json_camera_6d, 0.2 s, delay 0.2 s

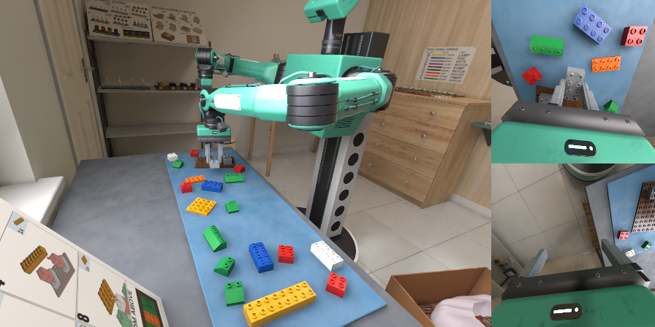R -189 -279 1120, -7 91 42, 24 42 -87, 110. L -113 -15 842, -5 91 41, -97 4 -22, 30. Base. Camera 401, 6 -91 -40
{"right": {"position": [-0.189, -0.279, 1.120], "rotation": [0.968, -0.040, 0.247, 0.241, 0.420, -0.875], "gripper": 0.110}, "left": {"position": [-0.113, -0.015, 0.842], "rotation": [0.216, 0.410, -0.886, -0.975, 0.042, -0.218], "gripper": 0.030}, "base": [0.000, 0.000, 0.000]}

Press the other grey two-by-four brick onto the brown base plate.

{"right": {"position": [-0.189, -0.279, 1.120], "rotation": [0.968, -0.040, 0.247, 0.241, 0.420, -0.875], "gripper": 0.110}, "left": {"position": [-0.160, -0.048, 0.915], "rotation": [0.166, 0.411, -0.896, -0.984, 0.012, -0.177], "gripper": 0.018}, "base": [0.000, 0.000, 0.000]}
